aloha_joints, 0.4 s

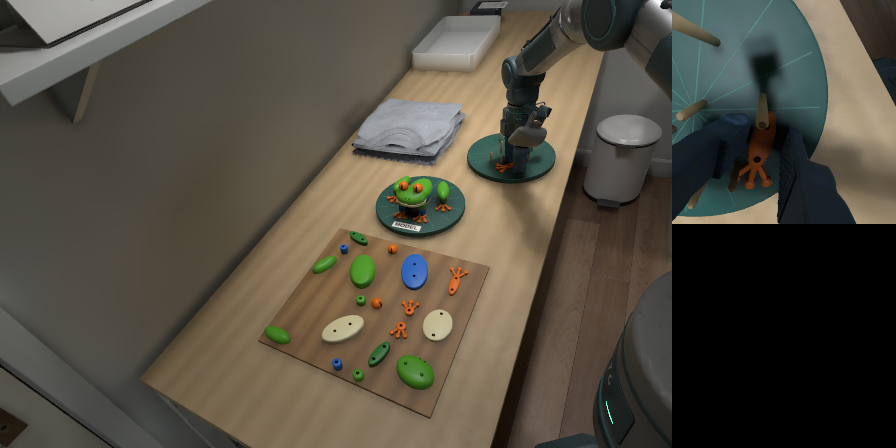R joints 63 67 64 0 56 -89, 334 -595 33, -6 12 -99, -43 89 13, 32. Torso joints 268. Base. Camera 336 397 748, 38 -65 -66, -92 -35 -18
[1.099, 1.165, 1.123, 0.001, 0.981, -1.553, 0.36, 0.268, 0.000, 0.000, 0.000]

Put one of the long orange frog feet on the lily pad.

[1.098, 1.132, 1.196, 0.001, 0.939, -1.552, 0.36, 0.268, 0.000, 0.000, 0.000]
